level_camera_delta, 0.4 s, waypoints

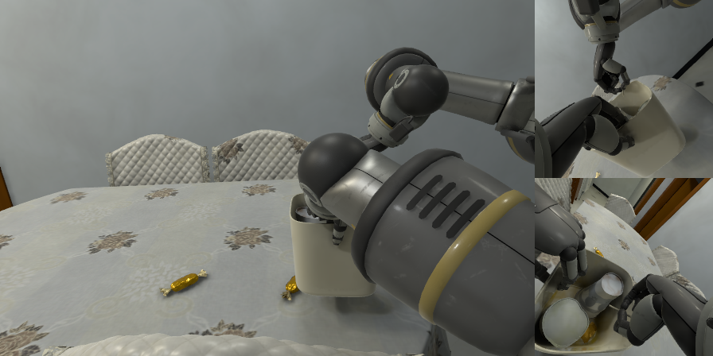R 135 218 540, 0 100 0, -84 0 55, 0, tips 15 32 90, 16 44 91, 6 37 56, -9 34 50, -18 34 45. L 90 238 443, 3 96 27, -12 28 -95, 7, tips 12 -30 105, 19 -49 105, 4 -49 106, -9 -36 47, -18 -35 43. Camera 413, -2 31 95, 100 6 0

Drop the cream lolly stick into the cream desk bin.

R502494503500500500508t500491501i499510501m500500502r500500504l500499503 L500497500500500500493t502480493i499511496m500513493r500500500l500500500
